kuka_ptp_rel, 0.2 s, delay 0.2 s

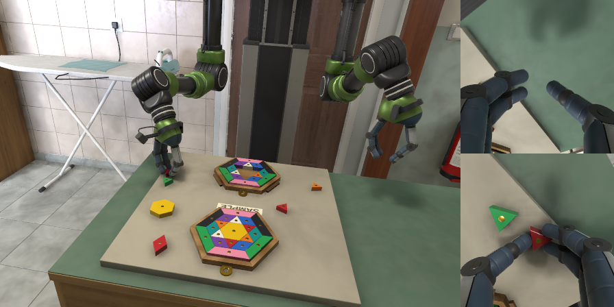R joints 16 -8 111 37 -86 115, 440 -252 866, 0 0 -100, -61 -79 0, 12, tips 0 -15 145, 12 14 147, -12 13 147. L joints 5 -7 130 -29 -94 -140, 422 303 978, 0 0 -100, 58 81 -1, 21, tips 0 20 145, 12 -19 147, -12 -18 147. Torso joints 684. Base. Camera 1164 6 1307, -89 -11 -45, -15 99 5

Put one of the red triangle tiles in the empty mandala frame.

R: GRIP(6.5)
R: SET_index({index_x 0.0, index_y -0.5, index_z -0.5})
R: SET_middle({middle_x 0.0, middle_y -1.0, middle_z -0.4})
L: GRIP(21.0)
